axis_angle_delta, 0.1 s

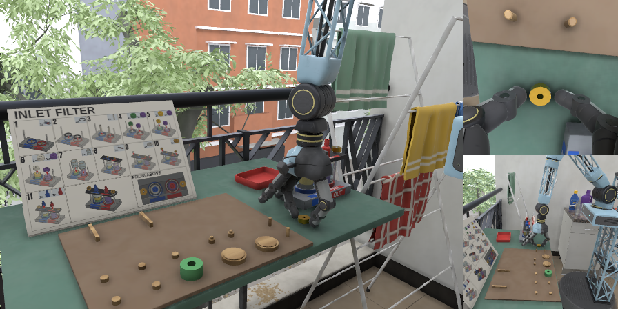R 514 156 23, -1 0 -100, 99 14 -1, 37, tips 0 -32 175, 30 119 162, 0 29 177, -30 119 162. Base. Camera -64 698 386, 83 -48 -27, -50 -87 2

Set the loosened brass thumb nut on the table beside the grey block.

position: 0.0 0.0 1.2; rotation: 0.29 -0.96 0.00 0.2; gripper: 3.0; thumb: 0.0 -0.2 0.0; index: 0.0 0.3 -0.3; middle: 0.0 0.2 0.1; ring: 0.0 0.3 -0.3
base: 0.0 0.0 0.0
